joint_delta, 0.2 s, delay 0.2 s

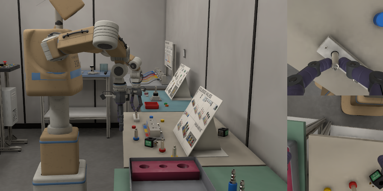R joints 110 47 -124 129 -67 -2 78, 298 -303 1017, 1 0 -100, 0 100 0, 126, tips 0 -74 146, 0 74 147. L joints 86 39 -126 57 -55 17 -115, 447 447 906, 0 0 -100, 64 -77 0, 7, tips 0 13 146, 0 -11 146. Torso joints 630. Base. Camera 207 -1795 1426, 13 97 -19, 99 -13 1

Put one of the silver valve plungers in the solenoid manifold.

Ri500500500 L593554514607426478519493t500489496i500515493
